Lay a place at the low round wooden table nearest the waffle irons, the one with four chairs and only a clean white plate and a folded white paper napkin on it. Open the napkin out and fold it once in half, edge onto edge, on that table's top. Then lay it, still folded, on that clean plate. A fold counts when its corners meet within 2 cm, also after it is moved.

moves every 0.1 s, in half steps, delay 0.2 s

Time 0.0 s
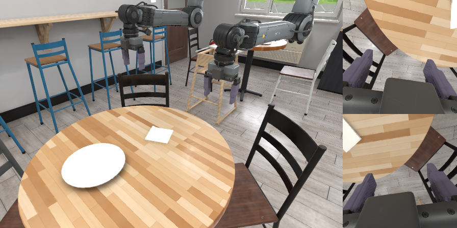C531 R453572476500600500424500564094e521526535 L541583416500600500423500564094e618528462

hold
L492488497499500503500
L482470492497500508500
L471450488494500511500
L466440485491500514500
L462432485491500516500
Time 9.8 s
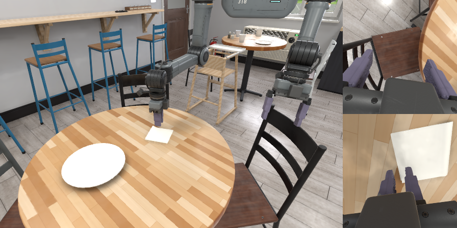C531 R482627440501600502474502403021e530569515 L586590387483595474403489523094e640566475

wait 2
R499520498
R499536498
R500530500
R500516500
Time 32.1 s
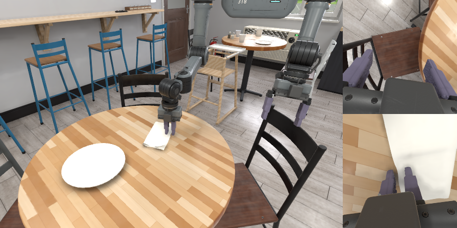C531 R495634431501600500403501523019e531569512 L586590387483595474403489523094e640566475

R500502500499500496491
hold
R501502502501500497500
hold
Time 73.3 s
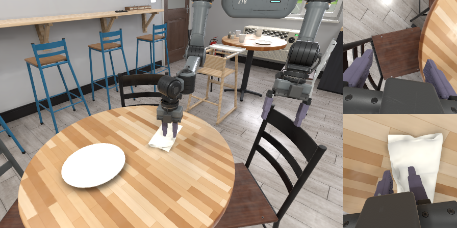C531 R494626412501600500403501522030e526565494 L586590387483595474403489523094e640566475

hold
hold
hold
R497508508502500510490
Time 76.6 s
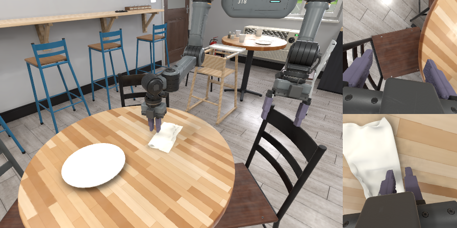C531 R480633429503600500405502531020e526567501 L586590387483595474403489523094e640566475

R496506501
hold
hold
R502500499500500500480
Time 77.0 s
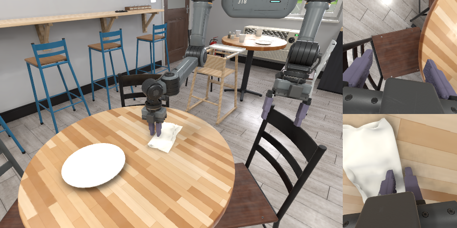C531 R479634429502600500405502531020e527567500 L586590387483595474403489523094e640566475

hold
hold
hold
hold
hold
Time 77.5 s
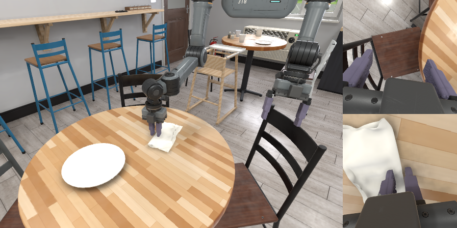C531 R479634429502600500405502531009e527567500 L586590387483595474403489523094e640566475

hold
hold
hold
hold
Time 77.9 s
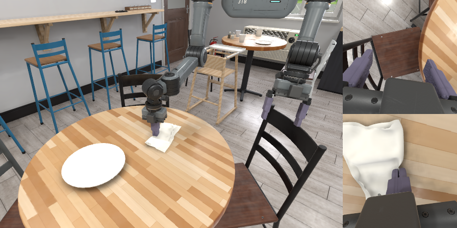C531 R479634429502600500405502531001e527567500 L586590387483595474403489523094e640566475

hold
R500500500500500500513
hold
hold
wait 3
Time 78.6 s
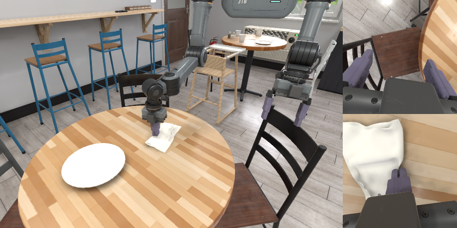C531 R479634429502600500405502531014e527567500 L586590387483595474403489523094e640566475

R500498500501500502510
R500492500
R502488499499500503510
R506486498
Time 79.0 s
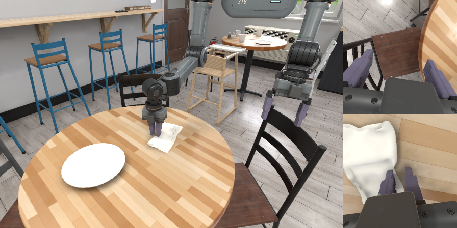C531 R479633428501600500405501531024e526567501 L586590387483595474403489523094e640566475

R506486500501500502500
hold
hold
hold
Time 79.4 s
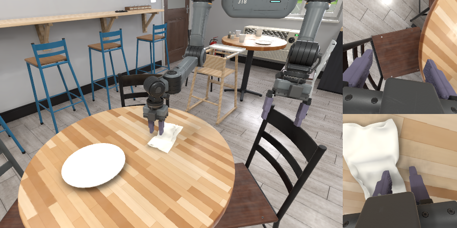C531 R480631428500600500405500531034e525567503 L586590387483595474403489523094e640566475

hold
R496508478499514498488
R492516458499526498500
R495514465499518498500
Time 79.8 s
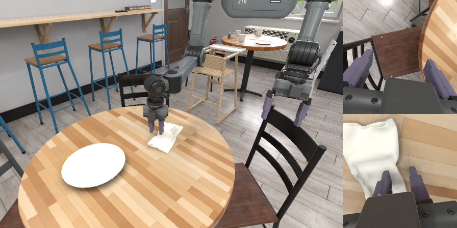C531 R480631427500600500406500535034e526567500 L586590387483595474403489523094e640566475

R498510490
R500508504
R501506502
R501502497
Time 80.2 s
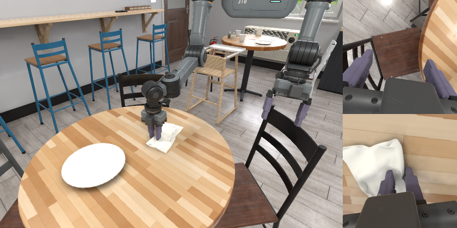C531 R479634423501600500409501542022e526565495 L586590387483595474403489523094e640566475

hold
hold
hold
R501502502500500500478
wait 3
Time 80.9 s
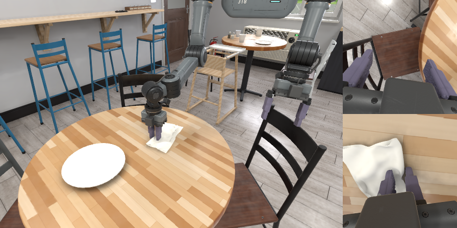C531 R479634423501600499409501542022e526565495 L586590387483595474403489523094e640566475

hold
hold
hold
hold
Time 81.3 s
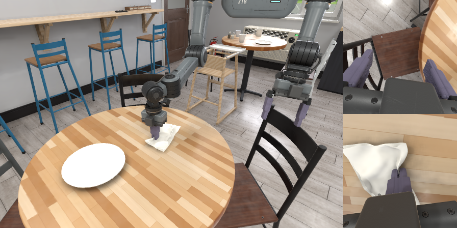C531 R479634423501600499409501542002e526565495 L586590387483595474403489523094e640566475

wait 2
R501502502
R503502503 B502499500
R507502508 B504498500
R511502511 B506496500
R514502514 B507495500
R517502517 B509494500
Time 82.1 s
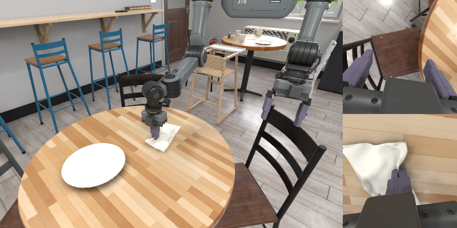C531 R479634423501600499409501542002e526566495 L585590386483595474403489523094e638566474

R520502518 B511493500
R521502520 B512492500
R521502520 B512492500
R522502522 B512492500
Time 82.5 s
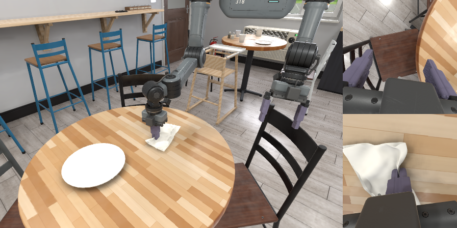C531 R480634423501600499409501542002e524567496 L581590383483595474403489523094e635566470

R522502522 B512492500
R519502520 B512492500
R518502519 B511492500
R517502517 B510493500
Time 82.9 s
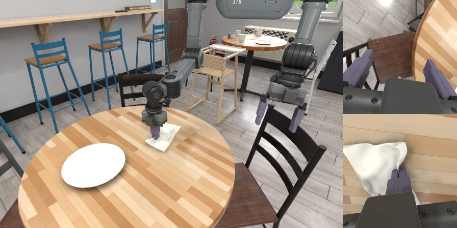C531 R479634423501600499409501542002e521568497 L576590377483595474403489523094e630566465

R515502516 B508495500
R511502511 B507496500
R509502507 B505497500
R504502505
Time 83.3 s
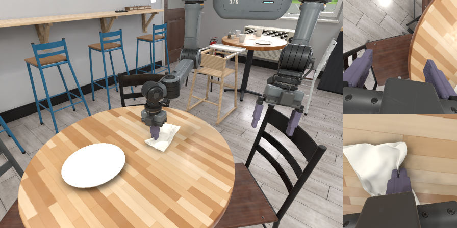C531 R479634422501600499409501542002e520569498 L573590375483595474403489523094e627566462

hold
hold
hold
hold
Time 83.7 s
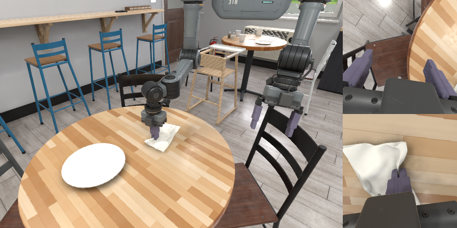C531 R479634422501600499409501542002e519569498 L572590374483595474403489523094e626566462

R488488503499490503500
R476474505498480505500
R469466504498476505500
R470468499500474504500
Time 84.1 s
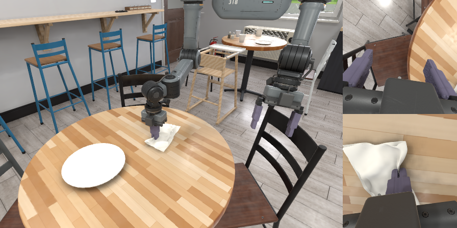C531 R477631423499600499407500536002e517569500 L573590374483595474403489523094e626566462

R473470491499472507500
R476470484497470508500
R478470477499470507500
R479468468499468509500
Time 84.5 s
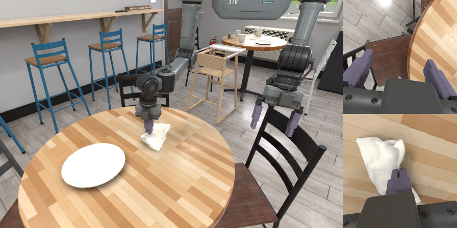C531 R471624421495600497401496515002e513569502 L572590374483595474403489523094e626566462

R477468459497466510500
R476470456497466510500
R474474452497466510500
R470476447498464512500
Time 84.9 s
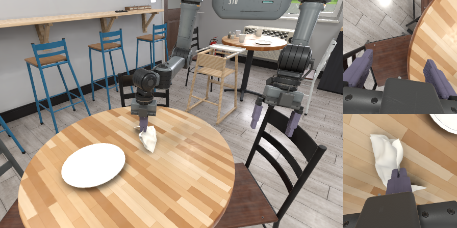C531 R466618413490599494401489490002e507568498 L572590374483595474403489523094e626566462

R468482446498464512500
R463488446498466512500
R454494445497470514500
R445500444496474517500
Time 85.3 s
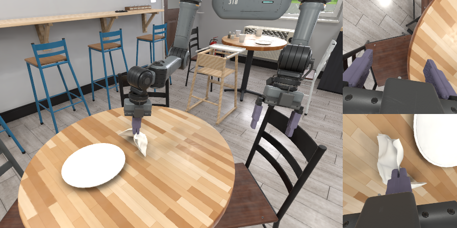C531 R460614403484598489407482467002e503566489 L572590374483595474403489523094e626566462

R438504443494478517500
R436506442492480518500
R437508445492482518500
R441512450494486517500
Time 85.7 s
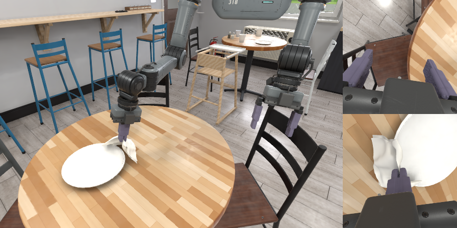C531 R446614389474595482419468450002e498562481 L572590374483595474403489523094e626566462

R449520454493492514500
R453528456492498512500e487476458
R459536462493500509500
R464540465493500509500
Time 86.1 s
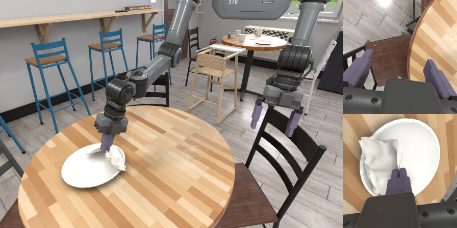C531 R436618379466591475427458446002e493557472 L572590374483595474403489523094e626566462

R467542470493500509500
R471538475494502507500
R483524485
R494508496499500503500
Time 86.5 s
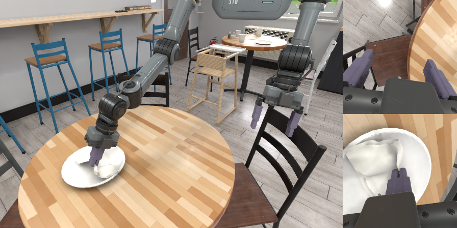C531 R428626372461587471430451448002e490549462 L572590374483595474403489523094e626566462

hold
hold
hold
hold
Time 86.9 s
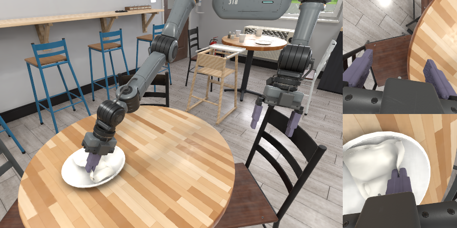C531 R426628371459586470430450449002e489548461 L572590374483595474403489523094e626566462

R499504498
R497508499500500500511
R497506499
hold
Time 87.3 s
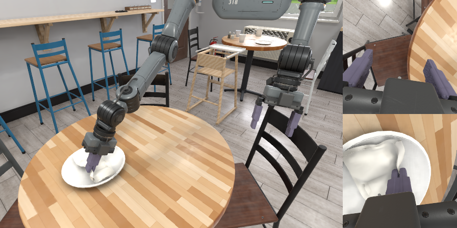C531 R426629370459587471430450449002e489547460 L572590374483595474403489523094e626566462

hold
R503494501500500500540
R513470510501500497540
R527444524502500495533
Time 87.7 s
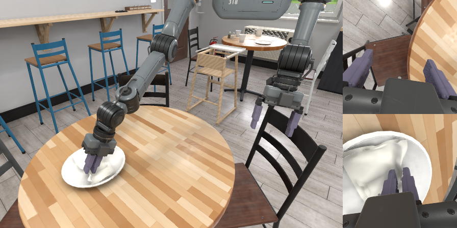C531 R426629370459586470430450449027e489547460 L572590374483595474403489523094e626566462

R535428540507500491500
R538422552510500487500
R534420559510500487500
R533424567511500485500
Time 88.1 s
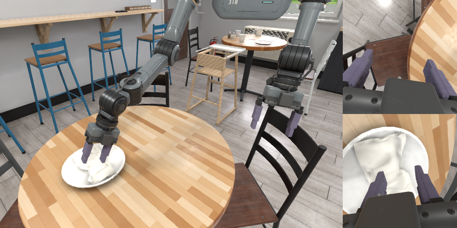C531 R432617377464589473428455447053e492557473 L573590374483595474403489523094e626566462

R529434568511500485500
R524446561510500487500
R514470540
hold
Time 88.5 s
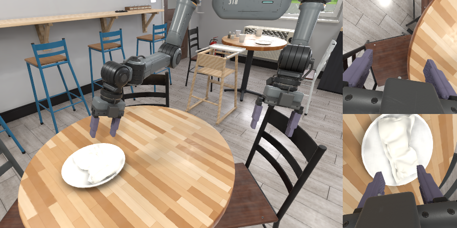C531 R439600392474595481424468444060e494561482 L572590374483595474403489523094e626566462

R503500501
R501498497
R496502501501500497490
R478520511507500491500
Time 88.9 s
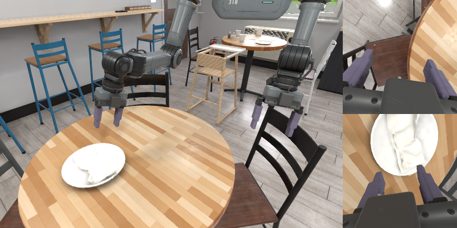C531 R440598394475595482423469444060e495562483 L572590374483595474403489523094e626566462

R462540517513500484500
R449552524515500479500
R445556529516500476500
R448554527516500476500
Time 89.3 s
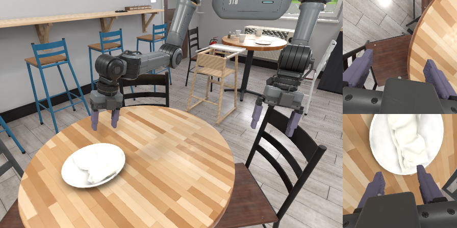C531 R434604397483598488421480442058e493559476 L572590374483595474403489523094e626566462

R457546521513500480500
R475526514508500488500
R491508506
hold
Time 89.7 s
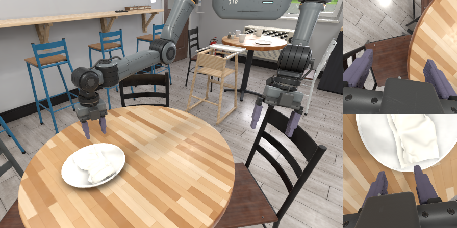C531 R423615402500600500419500441050e484551468 L572590374483595474403489523094e626566462

hold
R521482515500502500520
R546464533
R563456546
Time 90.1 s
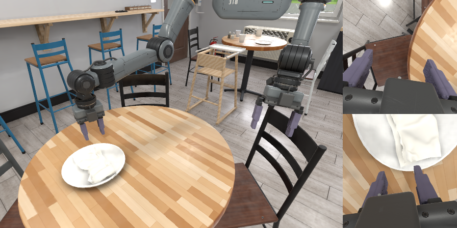C531 R424614403500600500419500441050e486553470 L572589374483595474403488523094e626566462

R569450548
R569446548
R567446549e537528554
R563452544e528522549
